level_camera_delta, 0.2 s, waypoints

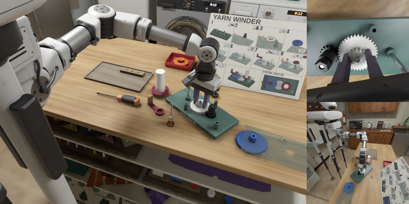R 172 602 708, 0 100 0, -76 0 65, 29. Base. Camera 1470, -1 64 77, 100 1 0

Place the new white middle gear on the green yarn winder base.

R500501500500500500513 B500500500
